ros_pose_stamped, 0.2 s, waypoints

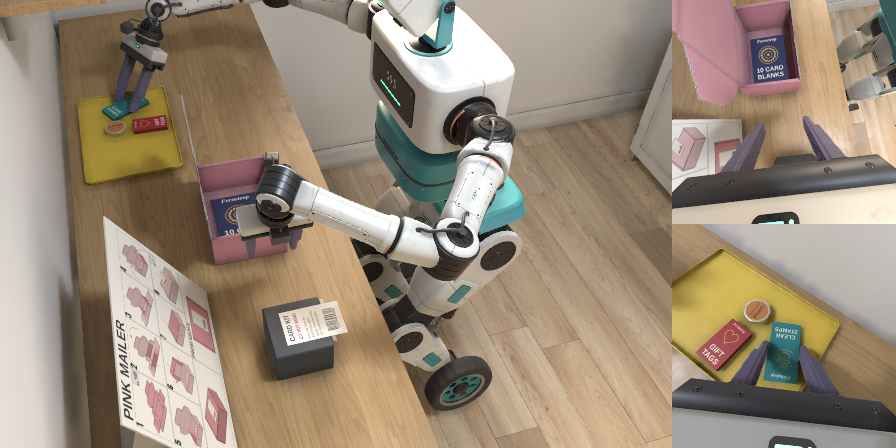R 664 -495 23, 51 23 -83, 40 -91 0, 56. L 499 239 147, -3 -38 -93, -100 8 0, 70. Base. Camera 748 1175 1199, -26 -65 -72, -93 37 1
right_pose: {position: {x: 0.6644, y: -0.4947, z: 0.0227}, orientation: {x: -0.936, y: -0.198, z: -0.287, w: 0.060}}
right_gripper: {position: 0.0559}
left_pose: {position: {x: 0.4986, y: 0.2386, z: 0.1473}, orientation: {x: 0.665, y: -0.722, z: 0.131, w: 0.143}}
left_gripper: {position: 0.0701}
base: {forward: 0.0000, left: 0.0000, turn_left: 0.000}

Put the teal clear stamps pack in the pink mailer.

right_pose: {position: {x: 0.6644, y: -0.4947, z: 0.0342}, orientation: {x: -0.937, y: -0.191, z: -0.287, w: 0.059}}
right_gripper: {position: 0.0456}
left_pose: {position: {x: 0.4987, y: 0.2384, z: 0.1471}, orientation: {x: 0.663, y: -0.723, z: 0.130, w: 0.141}}
base: {forward: 0.0000, left: -0.0001, turn_left: 0.000}
